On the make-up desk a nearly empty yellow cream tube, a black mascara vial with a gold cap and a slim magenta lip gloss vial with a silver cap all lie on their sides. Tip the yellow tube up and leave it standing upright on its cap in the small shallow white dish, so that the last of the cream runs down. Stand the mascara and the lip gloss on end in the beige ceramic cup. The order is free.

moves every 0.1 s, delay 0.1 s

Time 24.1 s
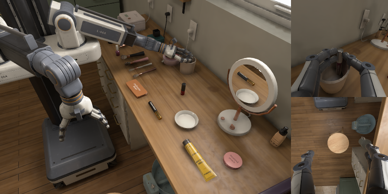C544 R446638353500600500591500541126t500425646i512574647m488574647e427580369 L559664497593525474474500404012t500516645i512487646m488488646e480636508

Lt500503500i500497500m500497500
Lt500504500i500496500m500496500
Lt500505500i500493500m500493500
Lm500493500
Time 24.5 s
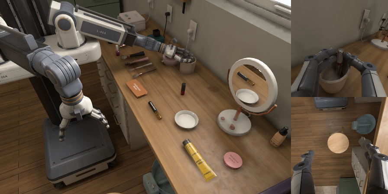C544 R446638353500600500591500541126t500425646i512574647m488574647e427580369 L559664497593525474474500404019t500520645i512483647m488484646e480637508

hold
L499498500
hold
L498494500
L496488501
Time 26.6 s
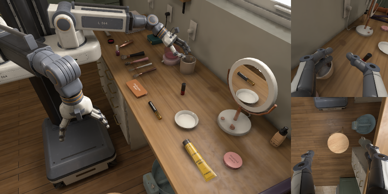C544 R446638353500600500591500541126t500425646i512574647m488574647e427580369 L549649484573557462451505413033t500526645i512475647m488475646e479610504

L481507458512510515500
L479509455512509514500
L478510453512509514500
L477511452512509514500
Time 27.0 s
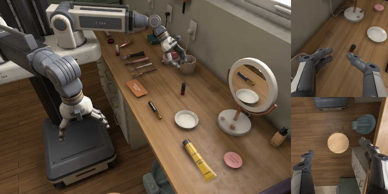C544 R446638353500600500591500541126t500425646i512574647m488574647e427580369 L540654465552578466437508422033t500526645i512475647m488475646e483603486

L477512452513509514500
L477513451513509513500
L477514451513509513500
L476515451514509513500
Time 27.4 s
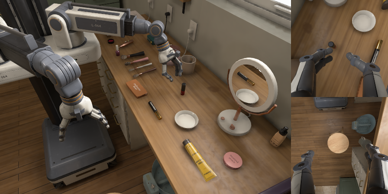C544 R446638353500600500591500541126t500425646i512574647m488574647e427580369 L530660445533591476427509432033t500526645i512475647m488475646e486602466

L476516452514509513500
L478516454514509513500
L479515456514508512500
L480515459514508512500
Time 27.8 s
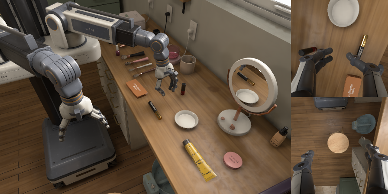C544 R446638353500600500591500541126t500425646i512574647m488574647e427580369 L521667426514599493418508443033t500526645i512475647m488475646e490604443

L481515462515508511500
L484515466514508510500
L486514470513508509500
L490512477511506508500
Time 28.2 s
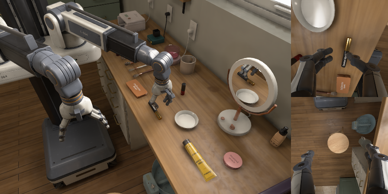C544 R446638353500600500591500541126t500425646i512574647m488574647e427580369 L515673414502599510412507453033t500526645i512475647m488475646e493608425

L493510484508505506500
L496506491505503503500
L497502496
hold
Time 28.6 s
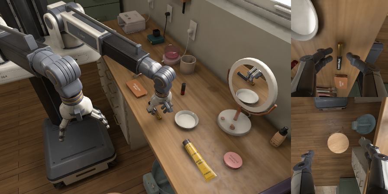C544 R446638353500600500591500541126t500425646i512574647m488574647e427580369 L512677408496598521409505459033t500526645i512475647m488475646e495613412

hold
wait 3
L500499502
hold
hold
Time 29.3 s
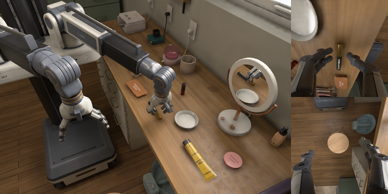C544 R446638353500600500591500541126t500425646i512574647m488574647e427580369 L512677408496598521409505459033t500526645i512475647m488475646e495613412

hold
L499506500
L500513499500500501500
L500515499
L500512500
